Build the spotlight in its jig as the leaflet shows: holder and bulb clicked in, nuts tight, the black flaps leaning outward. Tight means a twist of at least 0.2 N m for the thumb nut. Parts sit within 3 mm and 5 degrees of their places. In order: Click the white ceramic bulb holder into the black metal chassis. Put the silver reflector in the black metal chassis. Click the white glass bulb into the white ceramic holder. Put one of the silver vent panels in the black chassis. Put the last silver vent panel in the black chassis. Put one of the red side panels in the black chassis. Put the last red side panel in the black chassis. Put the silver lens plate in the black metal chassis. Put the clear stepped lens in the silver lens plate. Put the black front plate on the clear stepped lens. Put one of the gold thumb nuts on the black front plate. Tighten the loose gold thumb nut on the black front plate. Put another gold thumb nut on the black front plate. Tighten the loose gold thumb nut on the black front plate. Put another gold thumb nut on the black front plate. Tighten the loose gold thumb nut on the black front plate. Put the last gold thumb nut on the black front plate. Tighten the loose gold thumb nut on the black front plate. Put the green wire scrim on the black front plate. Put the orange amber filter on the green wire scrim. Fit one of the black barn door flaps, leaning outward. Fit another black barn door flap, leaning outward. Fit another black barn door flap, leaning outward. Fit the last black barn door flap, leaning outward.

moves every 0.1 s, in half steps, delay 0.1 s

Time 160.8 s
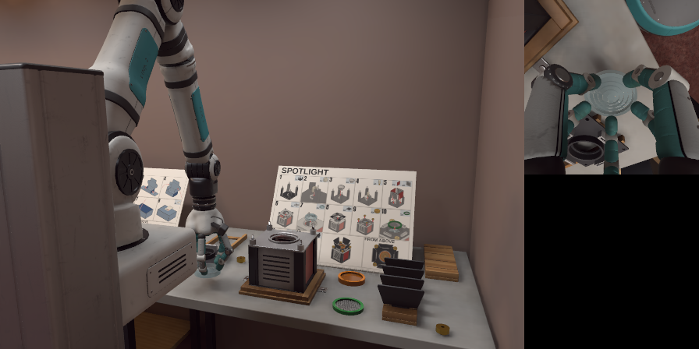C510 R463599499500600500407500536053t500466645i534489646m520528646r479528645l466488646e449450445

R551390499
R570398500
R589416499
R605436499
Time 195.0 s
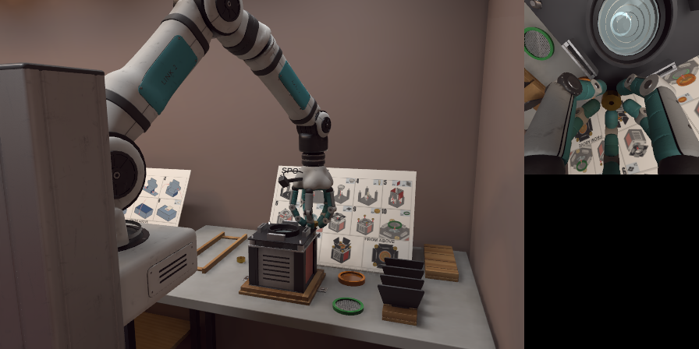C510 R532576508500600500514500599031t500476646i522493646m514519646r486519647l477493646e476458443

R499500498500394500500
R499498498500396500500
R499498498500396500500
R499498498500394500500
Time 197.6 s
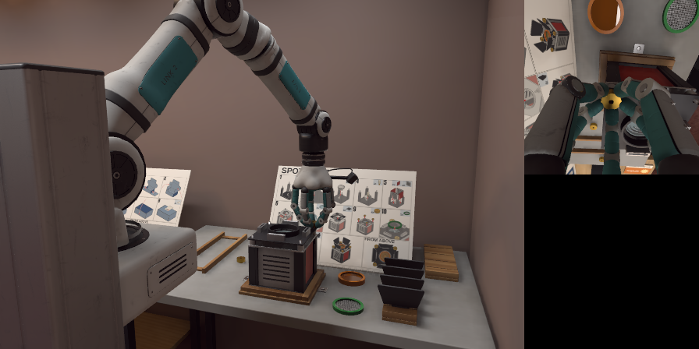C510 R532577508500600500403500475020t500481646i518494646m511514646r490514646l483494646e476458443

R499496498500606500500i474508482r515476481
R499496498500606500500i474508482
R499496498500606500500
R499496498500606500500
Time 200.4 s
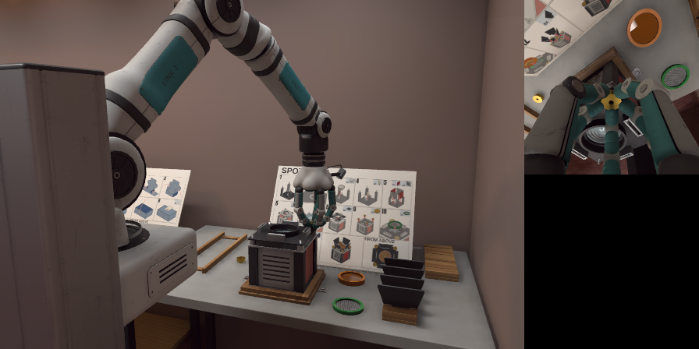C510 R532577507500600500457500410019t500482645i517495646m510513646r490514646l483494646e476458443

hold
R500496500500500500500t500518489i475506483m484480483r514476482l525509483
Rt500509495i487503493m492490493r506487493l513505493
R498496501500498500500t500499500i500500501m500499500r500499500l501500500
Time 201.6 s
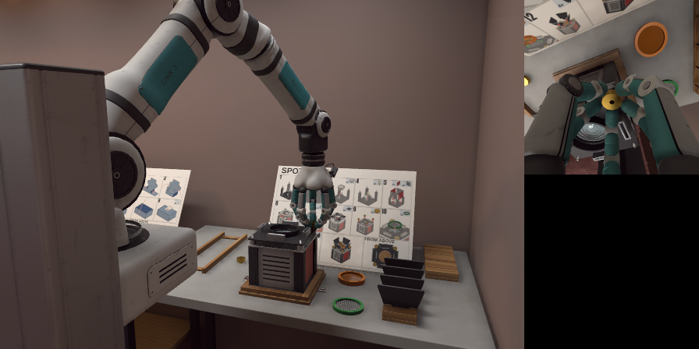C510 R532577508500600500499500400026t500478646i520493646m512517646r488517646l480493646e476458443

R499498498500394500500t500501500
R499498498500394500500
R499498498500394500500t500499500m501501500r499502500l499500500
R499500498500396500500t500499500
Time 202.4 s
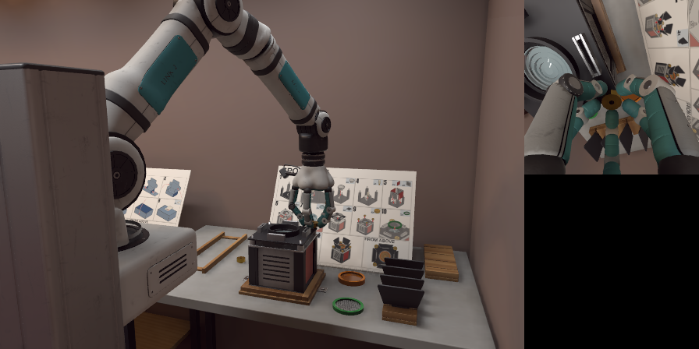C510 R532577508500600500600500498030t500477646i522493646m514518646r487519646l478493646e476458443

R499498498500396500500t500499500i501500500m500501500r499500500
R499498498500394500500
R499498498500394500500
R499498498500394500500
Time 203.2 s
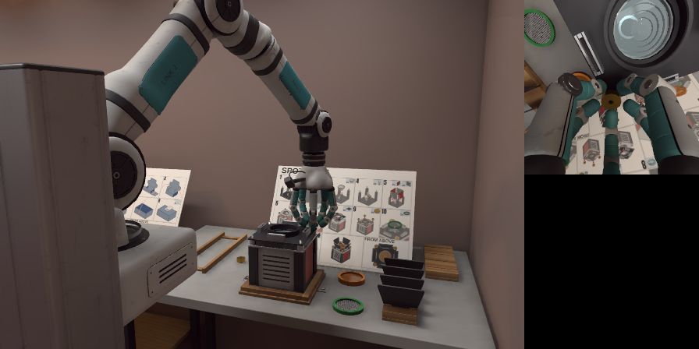C510 R532577508500600500495500600032t500476647i523493646m514519646r486519646l477493647e476458443

R499498498500394500500
R499498498500396500500
R499498498500396500500
R499498498500394500500
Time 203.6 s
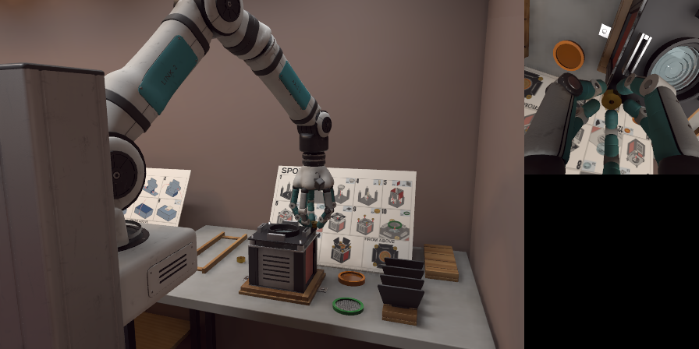C510 R532577508500600500426500567032t500476647i523493646m514519646r486519646l477493647e476458443

R499498498500394500500
R499498496500396500500
R499498498499396498500
R499498498499394498500
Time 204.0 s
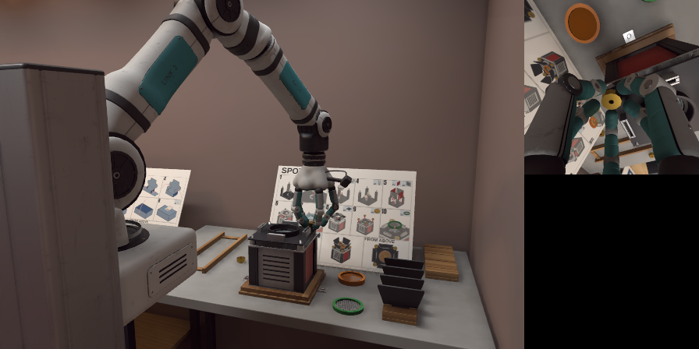C510 R532577507500600500400500506032t500476647i523493646m514519646r486519646l477493647e476458443

R499498498500394500500
R499498498500404500500
R499500498500442500500
hold
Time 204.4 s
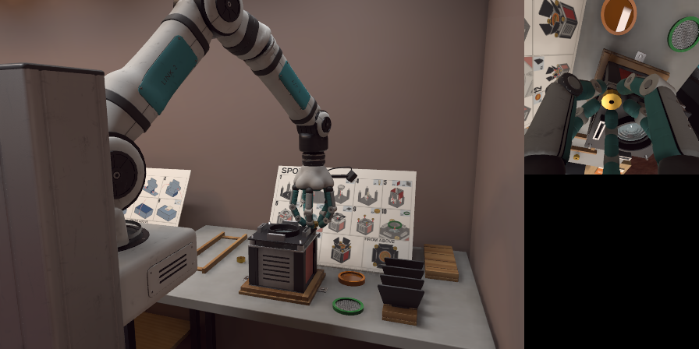C510 R532577507500600500421500439032t500476647i523493646m514519646r486519646l477493647e476458443

R499498498
hold
Rt500502500i498500500m499499500r501499500l503501500
Rt500505500i496501500m497496500r503497500l505502500
Rt500505500l505502500
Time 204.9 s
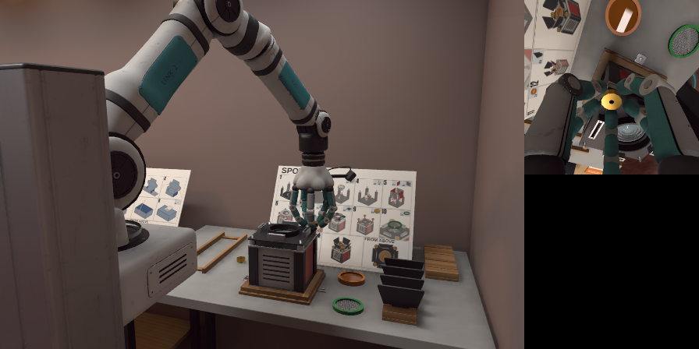C510 R532577507500600500423500437030t500477647i522493646m513519646r486519646l478493647e476458443

R499498498500504500500t500505500i496502500m497496500r503496500l506502500
R499498498500508500500t500501500i496502500m497496500r503496500l504501499
R499498496500514500500i495502500m500499500r503496500l501500499
R499500496500530500500t500506497i493502496m496494496r504494496l509503495
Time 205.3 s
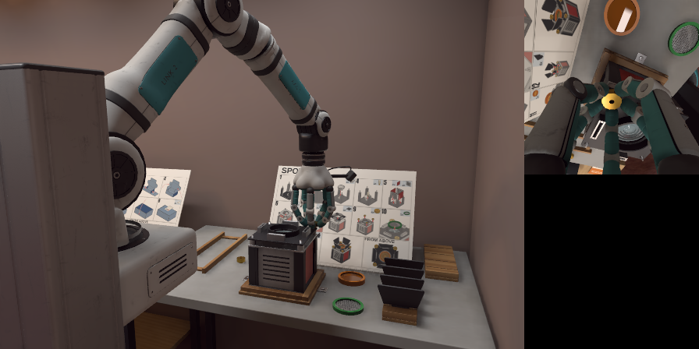C510 R532576507500600500419500441023t500480647i519494647m511516648r489515647l481494648e476458443

R499500498500562500500t500515492i483506489m489485489r510486489l520506488
R499500498500590500500t500519490i478508485m486481485r513481485l526508484
R499498498500602500500t500517491i480508487m487483487r512482487l524507485
R499498496502606499500t500518490i478509485m485480485r513480485l526507483
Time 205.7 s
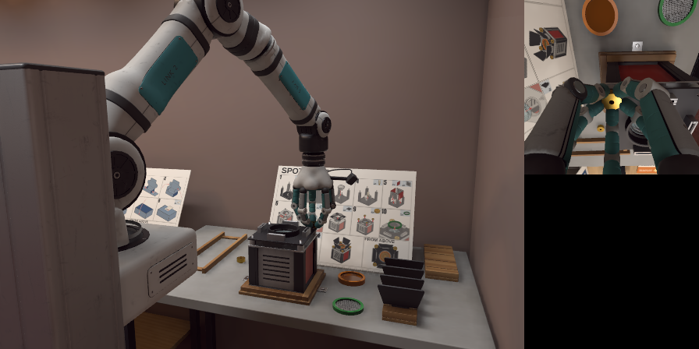C510 R532577508500600499401500486019t500482646i517493646m511514646r491515646l483495647e476458443

R499498496502606499500t500520488i475510482m484478482r514478482l529508481
R499498498500606500500t500520487i474510481m483477481r515476481l530508479
R499496498500606500500
R499496498500604500500r514476481
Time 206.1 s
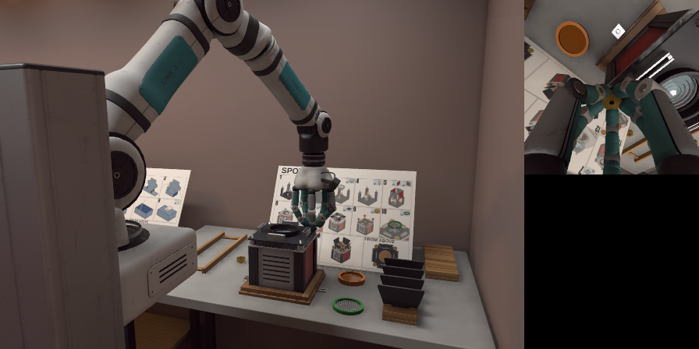C510 R532577507500600500420500560019t500483646i517493646m510514646r491515646l484494647e476458443

R499496498500604500500
R499496498501606502500
R499496498502606499500
R499496498500606500500i475511482l529510480
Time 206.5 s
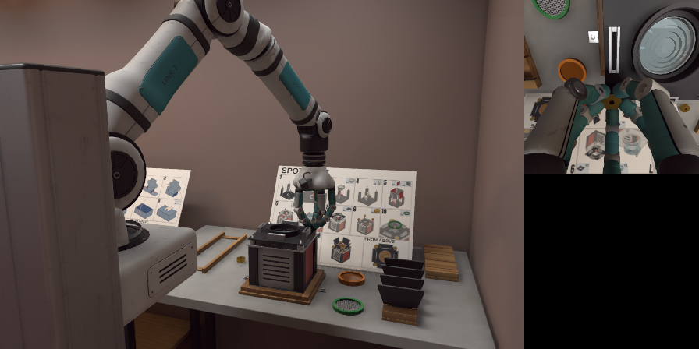C510 R532577507500600500485500599019t500483646i517494646m510515646r490515646l484494646e476458443

R499496498500606500500
R499496498500606500500
R499496498502604499500
R499498498502604499500
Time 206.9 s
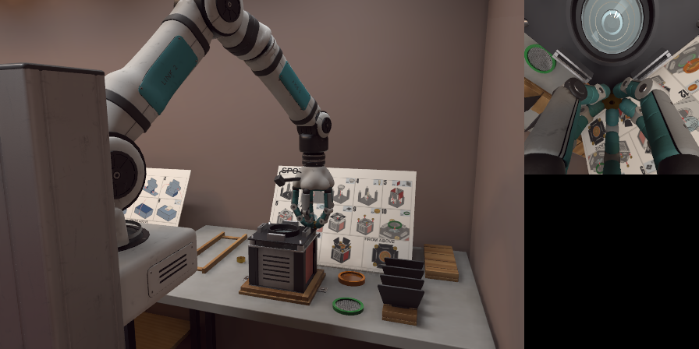C510 R532577507500600500559500581019t500483646i517494646m510515646r490515646l484495647e476458443

R499496498500606500500
R499496498500606500500
R499498498502606499500
R499496498502606499500
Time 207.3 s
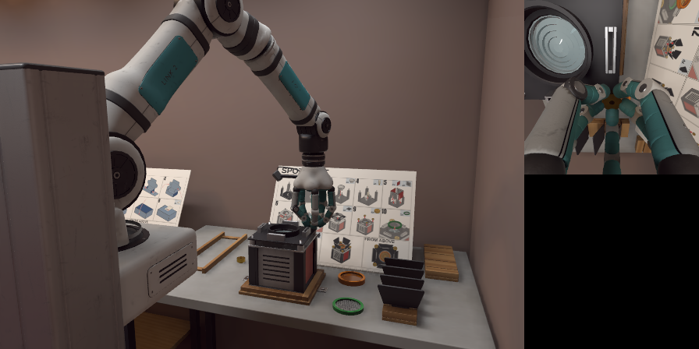C510 R532577507500600500600500507019t500483646i517494646m510515646r490515646l484495647e476458443

R499496498500604500500i475511482r513475481
R499498498500604500500
R499496498502606499500
R499496498502606499500
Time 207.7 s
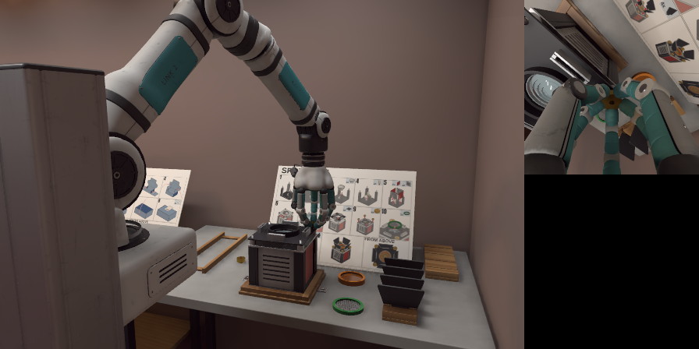C510 R532577507500600500582500443019t500483646i517494646m510515646r490514646l484495647e476458443

R499498498500606500500
R499498498500606500500
R499496498500604500500
R499496496502604499500
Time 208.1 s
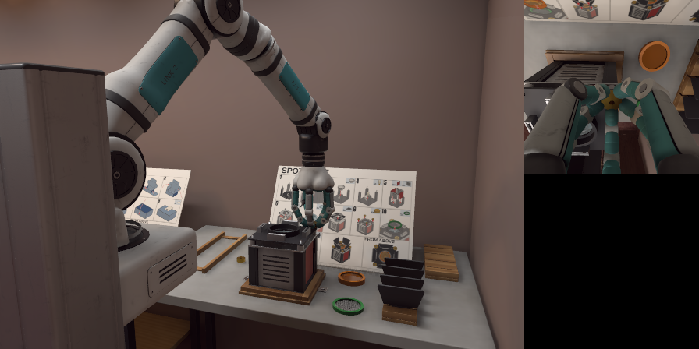C510 R532577508500600500509500400019t500483646i517494646m510515646r490514646l483495647e476458443

R499498496502606499500
R499496496500594500500
R499496498500554500500t500520488m485476481l528511480
hold
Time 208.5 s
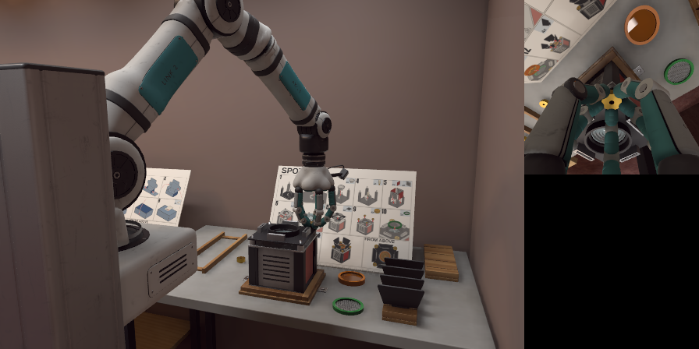C510 R532577507500600500451500413019t500483646i517494646m510515646r490514646l483495647e476458443

hold
Rl529508479
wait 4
Rt500513493i483508489m489484489r510483489l520505488
Rt500503499i496502498m497496498r502496498l505501498
R499494498500498500500t500499500i501500500m501500500r499500500l500501500
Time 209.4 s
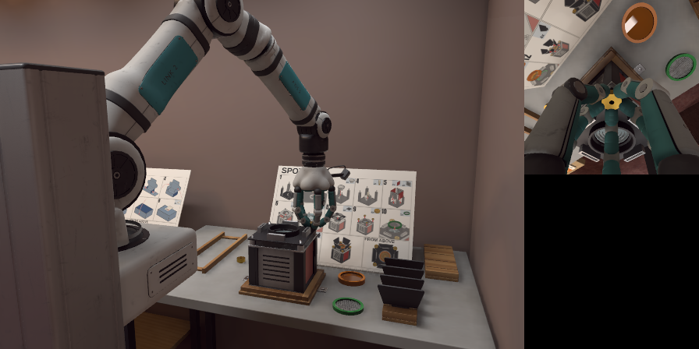C510 R532577507500600500449500414019t500483646i517494646m510515646r490514646l483496647e476458443

R499496498500494500500l500501500
R499498498500486500500t500500499m500500499r500500499l500501499
R499498498500472500500t500500499i500500499m500500499r500500499l500500499
R499498498500442500500t500497499i503499499m502502499r498503499l497500499
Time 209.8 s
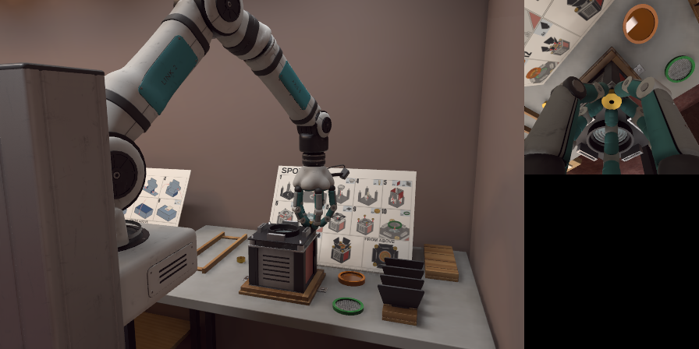C510 R532577507500600500453500411023t500480647i519494646m511517647r488516647l481495648e476458443

R499498498500412500500t500496499i504498499m503503499l496499499
R499498498499398498500t500497500i503499500m502502500l497499500
R499498498499396498500i501500501l497499500
R498498499500394500500i500500501r500501501l499499500
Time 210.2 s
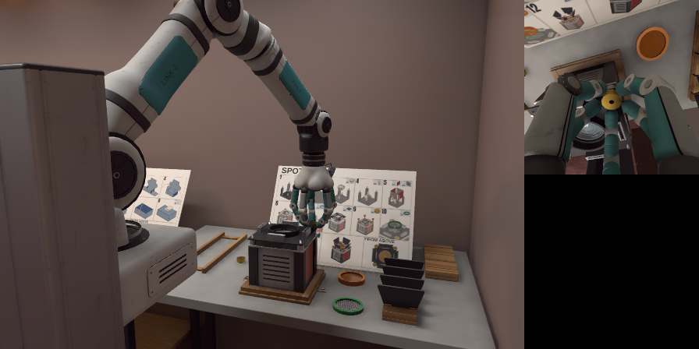C510 R532577508501600500518500402030t500477646i522493645m513519646r486518645l478494647e476458443

R499498498500394500500i500500501
R499498498500394500500l500499500
R499498496500396500500
R499498496498396501500
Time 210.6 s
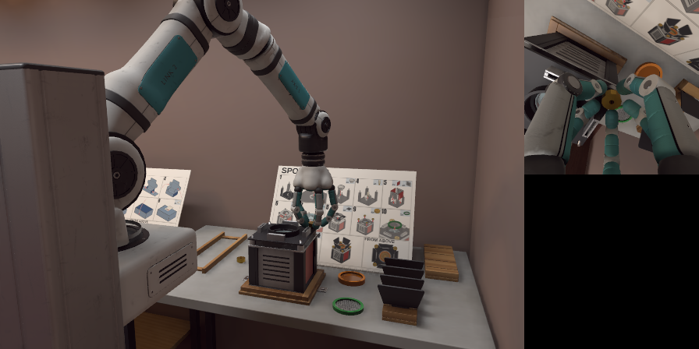C510 R532577508501600500576500435031t500476646i522493647m513519646r486519646l477493646e476458443

R499498498500394500500
R500498500500394500500
R499498498500396500500
R499498498500396500500m501500500
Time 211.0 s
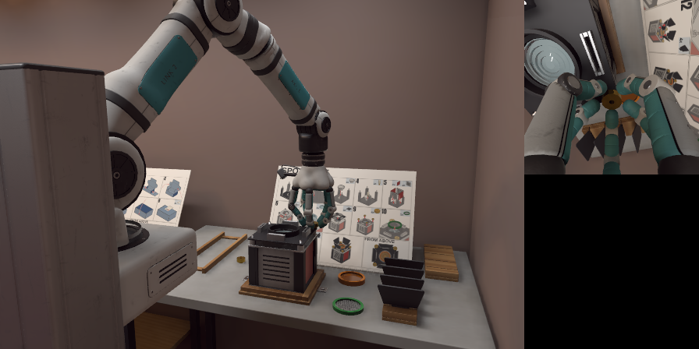C510 R532577508500600500600500507031t500476646i522493647m513519646r486519646l477493647e476458443

R499498498500394500500
R499498498500394500500
R499498498500394500500
R499498498500396500500
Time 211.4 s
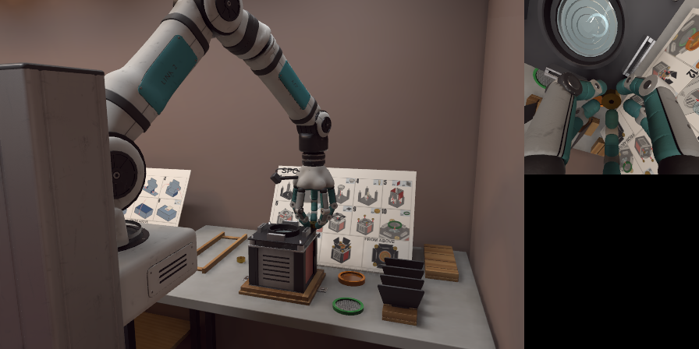C510 R532576507500600501566500575031t500476646i522493647m514519646r486519646l477493647e476458443

R499498498500396500500
R499500498500394500500
R499498498499394498500
R499498498499396498500
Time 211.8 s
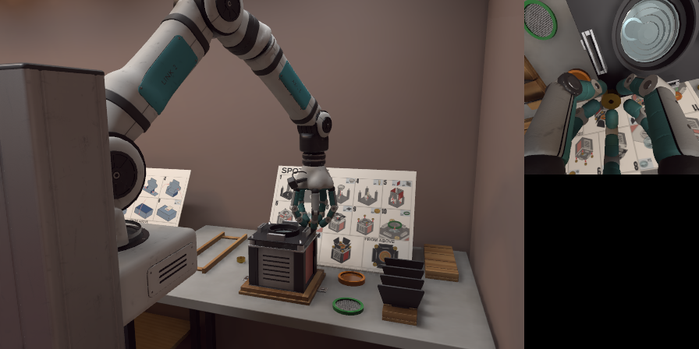C510 R532577507499600500485500599031t500476646i522493647m514519646r486519646l477493647e476458443

R499498498500396500500
R499498498500394500500
R499498498500394500500
R499498498500394500500
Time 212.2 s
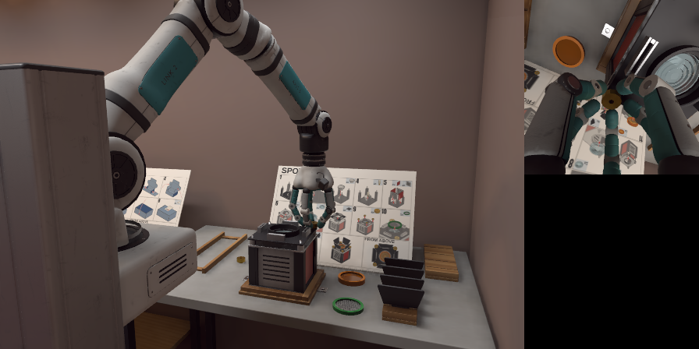C510 R532577507500600500426500567031t500476646i522493647m514519646r486519646l477493647e476458443

R499498498500396500500
R499498498500396500500
R499498498500394500500
R499498498500394500500
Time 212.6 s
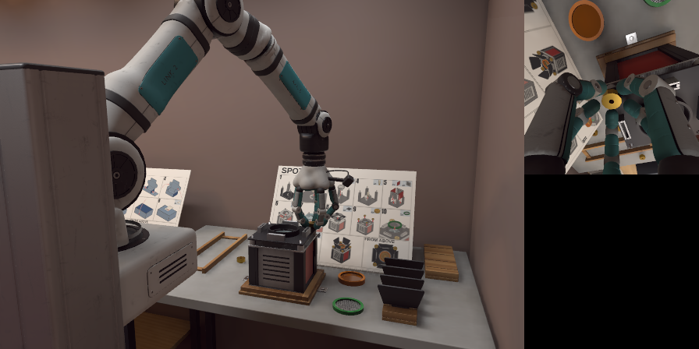C510 R532577507499600500400499496031t500476646i522493647m514519646r486519646l477493647e476458443

R499498498500404500500
R499498498500442500500
hold
hold
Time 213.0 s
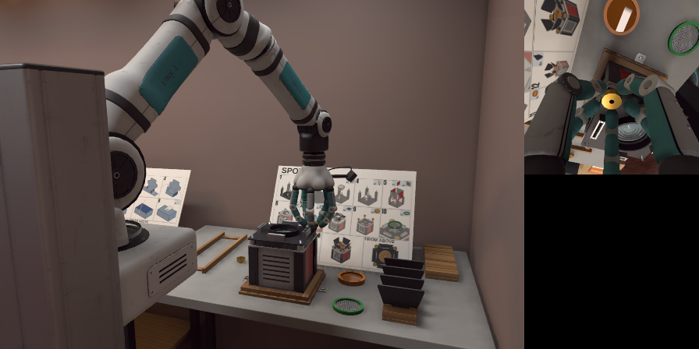C510 R532577508500600499423499436031t500476646i522493647m514519646r486519646l477493647e476458443

hold
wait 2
R499500496
hold
hold
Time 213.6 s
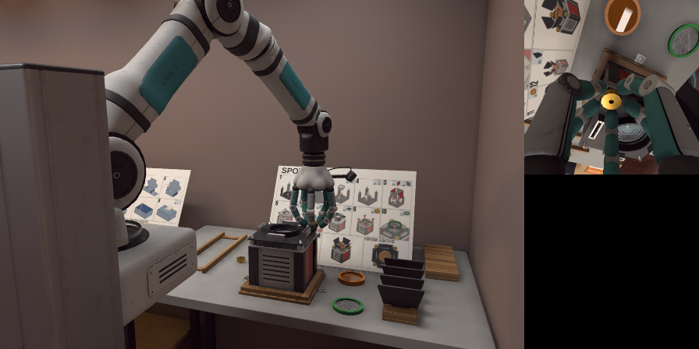C510 R532577507500600499423499437031t500476646i522493647m514519646r486519646l477493647e476458443

Rt500499500m500501500
Rt500503500i496501500m498498500r502497500l504501500
Rt500504500i495502500m498497500r502496500l505501500
R499498498502502499500i495502500r503496500
R499498498502506499500t500504501i495502500m498497501r503496500l505501500
R499498498500516500500t500499501i499500500m498497501r503496500l501500500
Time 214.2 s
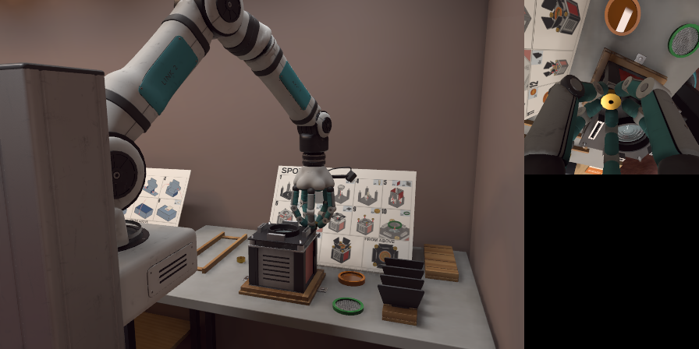C510 R532577507500600500422500437025t500479646i519494647m513517646r488516647l481494647e476458443

R499500498500528500500t500499500m497496500r500500499
R499500498500558500500m496495499
R499500498500588500500t500507497i492503496m496494496r504493496l508502496
R500498500500602500500t500515493i481507489m489486489r511483490l519506489
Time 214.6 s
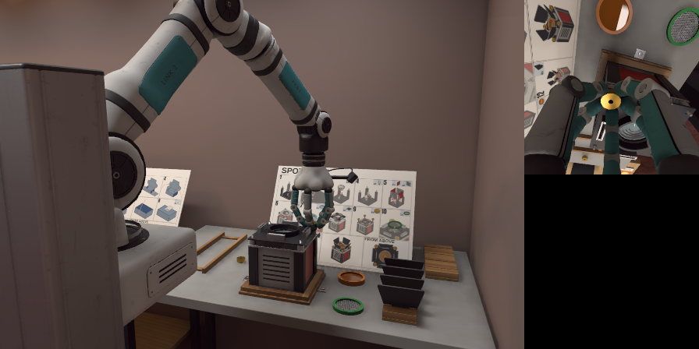C510 R532577507500600500409500458023t500479647i518493647m511515647r489516647l480494647e476458443

R500498500500604500500t500521488i472510481m484478481r517476482l529508481
R502498499500606500500t500521488i471510479m482477480r518475480l530508480
R501498498500606500500i471511479r517475480l530506480
R501496498500606500500l529505481
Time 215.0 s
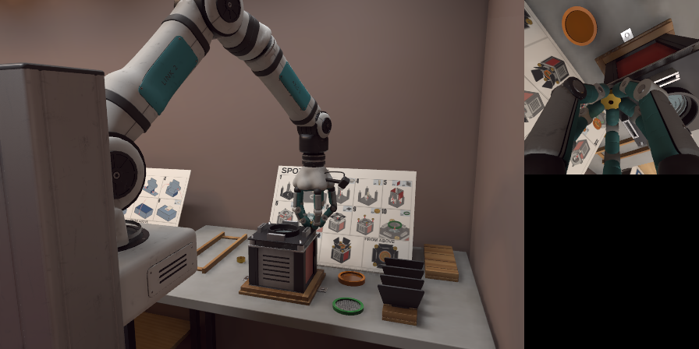C510 R532577507499600500405500532018t500482646i516493646m510513646r491515646l482497646e476458443

R501496498500606500500t500520488
R499498498500606500500i472512479r516474480
R499496498500604500500
R501496496500604500500
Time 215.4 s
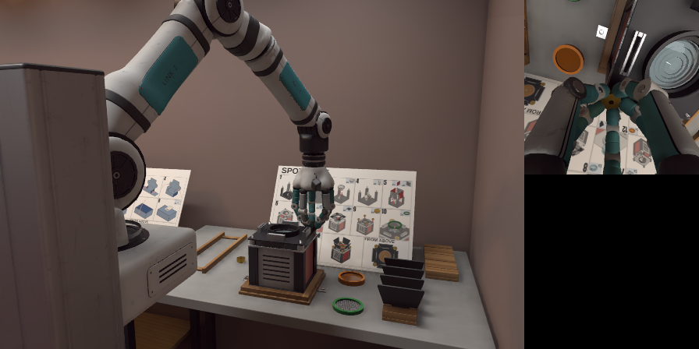C510 R532577508499600500464500593018t500482646i516493646m510513646r491515646l482497646e476458443

R501498496500606500500
R499498496500606500500i472512479r516474479l529504481
R499496496500606500500
R499496496500606500500
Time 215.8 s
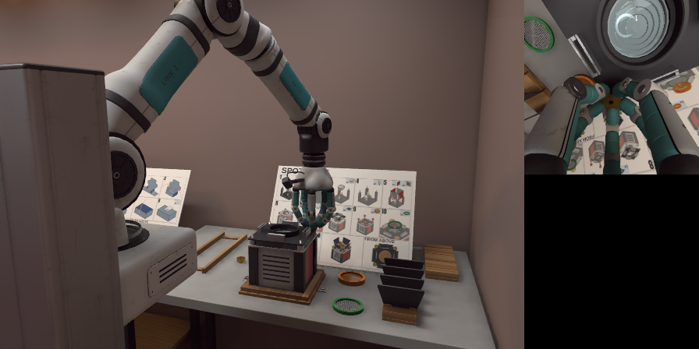C510 R532577508500600500531500595018t500482646i516494646m510514646r491514646l482496646e476458443

R499498496500604500500
R499498496500604500500
R499498496500606500500
R499498496500606500500
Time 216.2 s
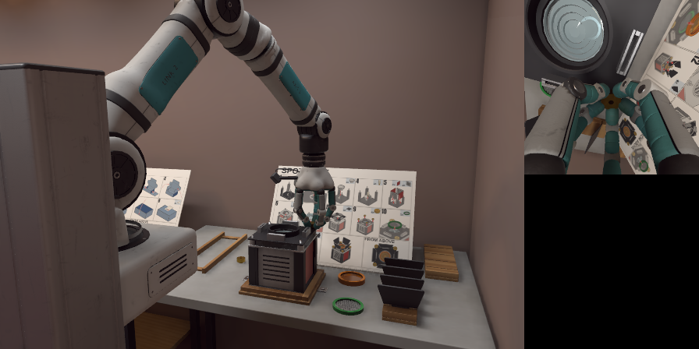C510 R532577508500600500593500538018t500482646i516494646m510514646r491514646l482496646e476458443

R499498496500606500500
R499498496500606500500i472513479m484477481r517474479l529504481
R497498497500604500500
R497496497502604499500
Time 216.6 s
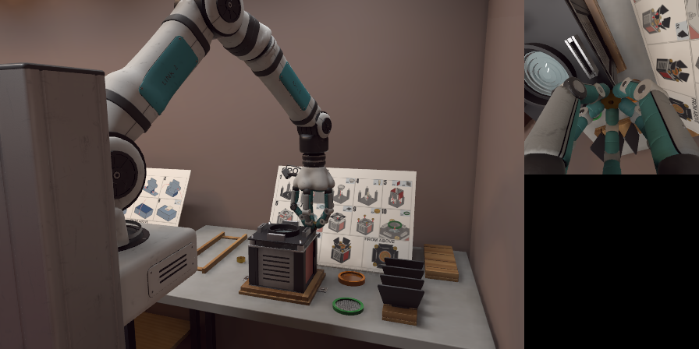C510 R532577507500600500592500461018t500482646i517494646m510514646r491514646l483496646e476458443

R498496499502606499500
R498498499500606500500
R498498499500606500500
R499498498500606500500
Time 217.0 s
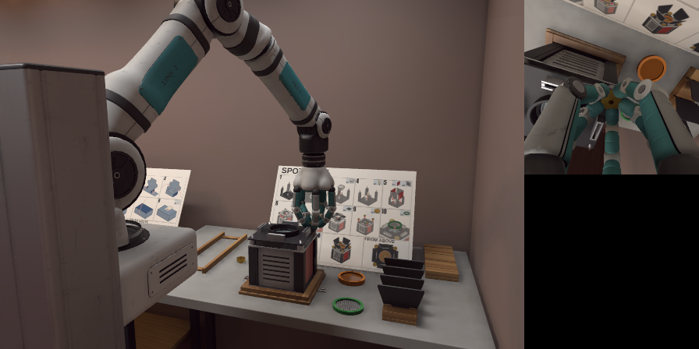C510 R532577507500600500547500412018t500482646i517494647m510514646r491514646l483496646e476458443

R499496498500604500500
R499496498500604500500
R499498498500596500500
R499496498500558500500
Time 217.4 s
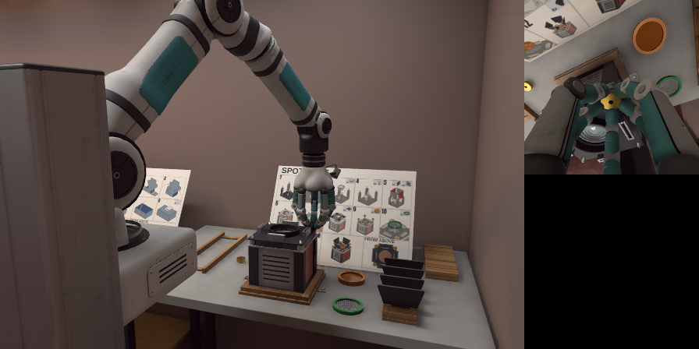C510 R532577507500600500464499407018t500482646i516494646m510514646r491514646l482496646e476459443

R499496498500520500500
hold
hold
Ri472514479m485477482r518474478l529504481
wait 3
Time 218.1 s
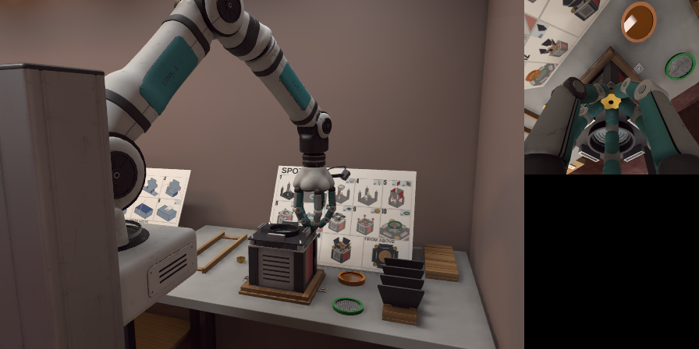C510 R532577507500600499449499414018t500482646i517496646m510513646r491514646l482496646e476459443

Rt500515491i479509486m489483488r513481485l521503488
Rt500504498i493502497m496495497r504494497l507501497
R500496500502498499500t500499500i500499500m500501500r500501500l499500500
R500496500502494499500i500499500
R499496498500486500500i500500499m500500499r500500499
R499498498499472498500t500499499i500500499m500500499r500500499l500499499
